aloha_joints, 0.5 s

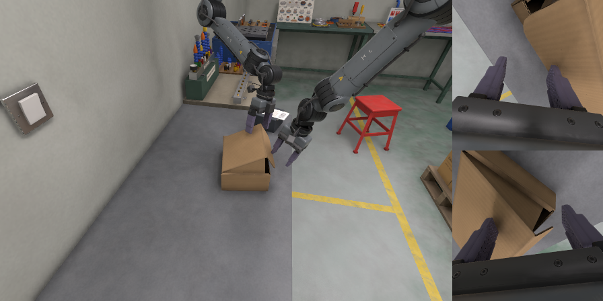R joints 13 8 -90 77 1 -69 4, 196 64 138, 23 0 -97, -97 9 -23, 94. L joints 42 43 -122 86 -4 -19 -65, 252 219 108, 13 -27 -95, -6 -96 27, 60. Torso joints 766. Base. Camera 892 525 671, -58 -53 -62, -67 74 0
[0.732, 0.751, -2.129, 1.504, -0.070, -0.339, -1.137, 0.63, 0.221, 0.137, -1.577, 1.338, 0.021, -1.204, 0.072, 1.00, 0.766, 0.000, 0.000, 0.000]

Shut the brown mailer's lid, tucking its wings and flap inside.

[0.774, 0.802, -2.136, 1.593, -0.099, -0.360, -1.166, 0.64, 0.156, 0.150, -1.409, 1.382, -0.118, -1.243, 0.021, 1.00, 0.766, 0.000, 0.000, 0.000]
